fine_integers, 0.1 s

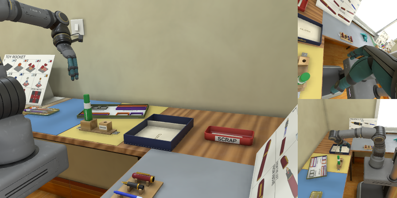R 365 21 973, 2 0 -100, -63 -77 -1, 81, tips 12 -11 103, 18 89 104, 3 89 105. Base. Camera -373 -631 1117, 87 42 -25, 42 -91 -4
36520,2091,97304,-29537,10520,-232,8060,1239,-1058,10308,1752,8851,10429,320,8910,10534,0,0,0

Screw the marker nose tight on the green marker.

33203,1816,97548,-30673,6964,21,8060,1252,-1091,10358,1750,8880,10419,323,8942,10529,15,-3,-1
